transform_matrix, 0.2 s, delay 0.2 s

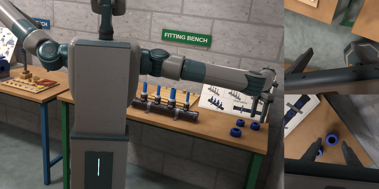R 226 -863 67, 0 0 -100, -97 -24 0, 67. L 569 447 179, 0 0 -100, 0 -100 0, 128. Base. Camera -1213 -61 717, 93 -9 -35, -6 -99 8
right matrix: 0.242 -0.970 -0.001 0.226 -0.970 -0.242 -0.002 -0.863 0.002 0.002 -1.000 0.067; gripper: 0.067
left matrix: 1.000 0.000 -0.002 0.569 0.000 -1.000 0.000 0.447 -0.002 0.000 -1.000 0.179; gripper: 0.128
base: 0.000 0.000 0.000

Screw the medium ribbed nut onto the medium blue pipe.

right matrix: 0.242 -0.970 -0.002 0.225 -0.970 -0.242 -0.002 -0.863 0.001 0.002 -1.000 0.025
